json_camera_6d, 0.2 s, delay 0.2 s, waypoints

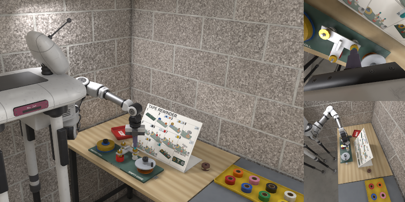R -98 256 1773, -2 93 37, 100 2 1, 0. Base. Camera 996, 3 -93 -36
{"arm": {"position": [-0.098, 0.256, 1.773], "rotation": [-0.002, -0.365, 0.931, 1.000, 0.019, 0.009], "gripper": 0.000}, "base": [0.000, 0.000, 0.000]}

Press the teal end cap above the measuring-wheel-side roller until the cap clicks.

{"arm": {"position": [-0.099, 0.273, 1.779], "rotation": [-0.002, -0.354, 0.935, 1.000, 0.022, 0.011], "gripper": 0.000}, "base": [0.000, 0.000, 0.000]}
